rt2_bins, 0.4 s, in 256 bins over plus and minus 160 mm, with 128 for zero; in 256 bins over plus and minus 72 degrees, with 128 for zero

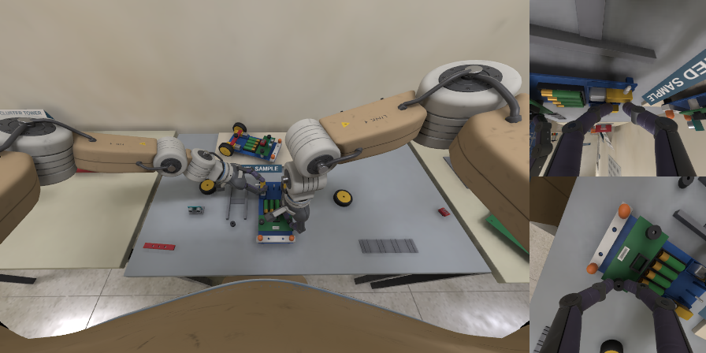R 298 -76 862, 1 0 -100, 87 48 1, 12, tips 0 -13 146, 0 15 146. L 437 7 856, 21 -69 -69, 96 29 1, 13, tips 0 15 146, 0 -15 147. Base. Head 0 54. Camera 92 1 1381, 58 0 -81, 0 -100 0

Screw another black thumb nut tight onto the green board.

0 128 128 128 128 128 128 213 128 121 129 128 133 129 128 128 128 128 128 128 217 128 129 129 128 128 128 128 128 128 128 128
